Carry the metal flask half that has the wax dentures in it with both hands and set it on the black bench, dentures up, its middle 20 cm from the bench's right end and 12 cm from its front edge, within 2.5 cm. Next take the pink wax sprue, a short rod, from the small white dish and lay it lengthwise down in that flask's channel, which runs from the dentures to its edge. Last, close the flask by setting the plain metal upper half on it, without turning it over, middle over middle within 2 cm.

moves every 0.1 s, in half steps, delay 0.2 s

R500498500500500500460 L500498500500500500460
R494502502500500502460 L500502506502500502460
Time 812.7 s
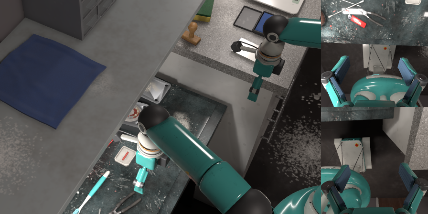C552 R587791502500600500544500590096e650719469 L508792427500600500544500590096e555732372

R482508506502498504460 L498508516504500504460
R460520513502498508460 L496518534508500506500
R438530521502496510460 L493530554514500510460
R422538527504494514460 L489538568518500514460
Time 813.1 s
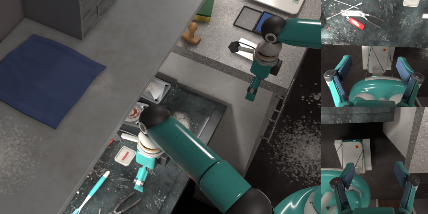C552 R584792503498600501544500590074e648719470 L508794430498600502544499590084e555732373

R416542527504494516460 L489540574520498514460
R416542527504494516462 L491540574520498514460
R416542529504494516500 L491542574520500516465
R414544529506496518500 L489542574520500516500
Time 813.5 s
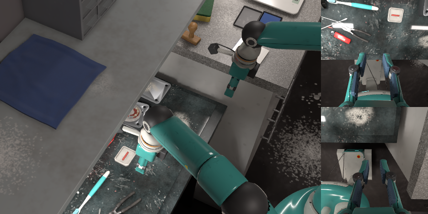C552 R567801509488599502540502592016e637722476 L506803444489598515544491589028e554735377

R414544529506496518500 L489540574520500516500
R414542527504494518500 L491540576520500516500
R416542529504494518500 L491540576520500516500
R416542529506494518500 L489540574520498514500
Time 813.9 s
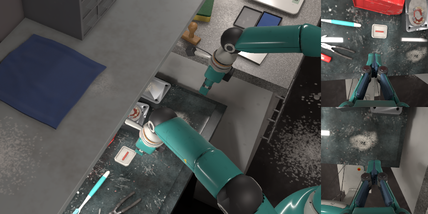C552 R548811515477597505536504593000e624729482 L503812460478593528545484588000e553739384

R414540527506494516500 L489540574522498514500
R414540527504494516500 L489540574522500516500
R414542529504496518500 L489540576520500516500
R416542529504496518500 L491538574520500516500
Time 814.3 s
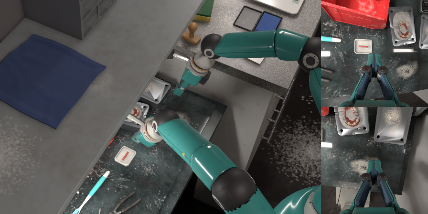C552 R530821521466594507531505595000e612739487 L500822477469586541547476585000e552746392

R420538527504494516500 L491536570520500514500
R436530521504496514500 L493528556516498512500
R456520515504498510500 L495520538510498510500
R476508508 L498508522506500506500
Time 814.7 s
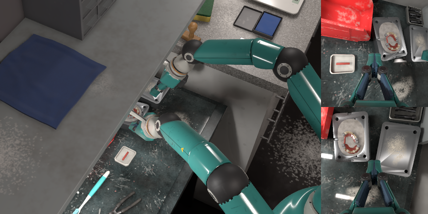C552 R512830527455589507527506596000e599752491 L498831492460576552549470582000e551757402

R492500504502500504500
R500496500
hold
hold
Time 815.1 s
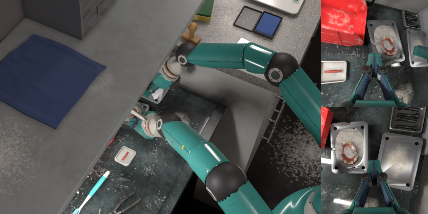C552 R507833528452587508526505596000e595758491 L497833496458572555550468581000e552762405

hold
hold
R502494500 L502494498
hold
hold
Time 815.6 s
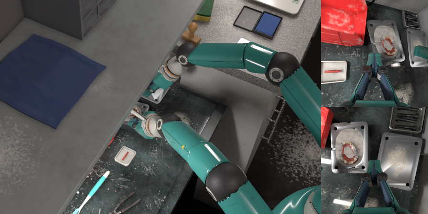C552 R507833528452587508526505596000e595758491 L497833496458572555550468581000e552762405

R500496498
hold
R498496500 L500498500
R490498502 L496500500
R476502504 L490504502
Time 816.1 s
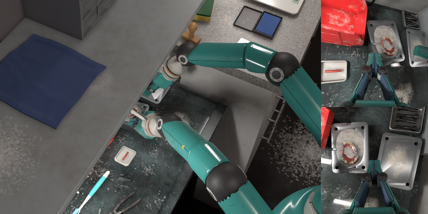C552 R507832528452587508526505596000e595758491 L498833496458572555550468581000e552762405

R462506507502500498500 L486508502
R454512509504500498500 L482512504502498500500
R458520509 L480518504
R466528506 L480524506
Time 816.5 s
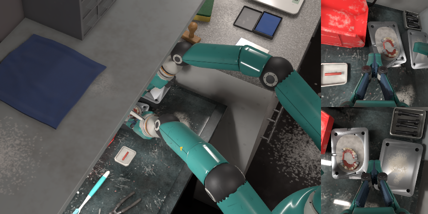C552 R501834530453588509526504596000e588767490 L495835497458572555550468581000e550765406

R476532506 L484528504
R486532502 L490530504
R492524498 L496524506
R492514492 L502516510
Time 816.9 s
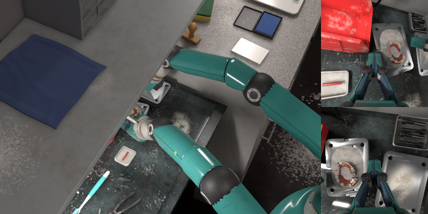C552 R494840531453588510526503597000e582780488 L491841498457572555549468581000e549772408

R494506486 L504504514
R496498480 L506498516
R496490476 L508490518
R496480474 L510478518
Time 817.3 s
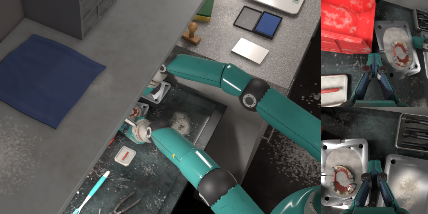C552 R493843531453587511527503596000e582782488 L490844499457572554549468581000e549775409

R496462474 L512460518
R498450474 L514442516
R498454472 L514444516
R496468474 L512460516
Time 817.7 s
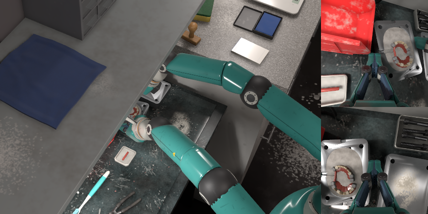C552 R493840531453587512527501596000e582778488 L490842499457573553548469582000e550774409

R494482476 L510474518
hold
R496492474
hold
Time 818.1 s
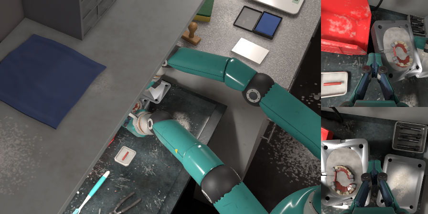C552 R494834530453588512527501596000e583775487 L491836499457574552548469582000e550771409

hold
R506494470496500502500 L520486514504506502500
R522494466496504502500 L534486508506508502500
R545492455494506502500 L554484499506512502500
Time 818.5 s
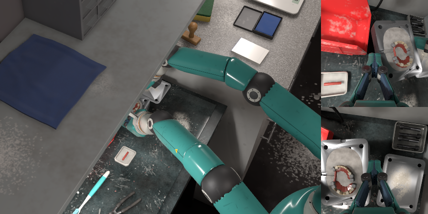C552 R494834530453587512527501596000e583775487 L491836499457573552548469582000e550770409

R563492449494508500500 L568484491506514502500
R575494443494510500500 L578486487506516502500
R579498441494512500500 L582490485506518500500
R577504443494510500500 L582496487506516500500
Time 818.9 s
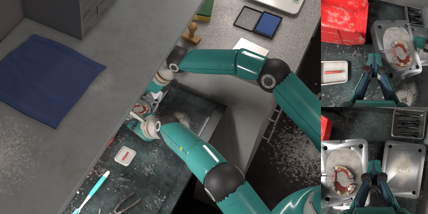C552 R503834527453587515532501595000e592759489 L499835495459573554552470580000e551761405

R571508447494506500500 L580502491504514500500
R567514449494506498500 L578508493504514500500
R563518451496506498500 L576512493506512500500
R549522455496504500500 L562514497506510500500
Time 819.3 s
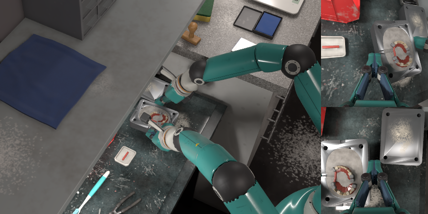C552 R520836519454587519540501592000e604746488 L513837488464573557558470575000e554751400

R529522462 L544514505
R512520472 L524512510
R504516480 L512510510
R504510488 L504502504
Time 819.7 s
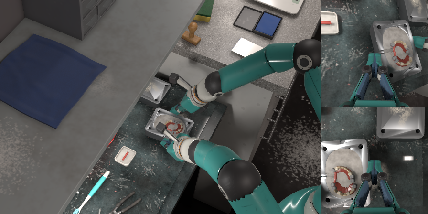C552 R532841515455587521543501590000e609742488 L524843484466573559561469573000e556749400

R506502498 L500498496
R508500504496500500500 L498498492
R508500508 L496498490
R506498506 L498496492
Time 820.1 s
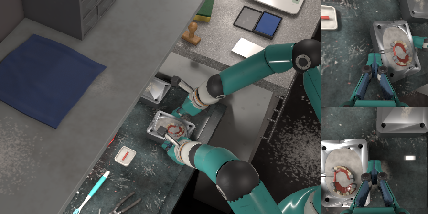C552 R532843515455587519542502591000e609743489 L525844483466572561562468572000e555750399

hold
hold
R500496500 L498496500498500500500
R502490500 L496490496492500502500
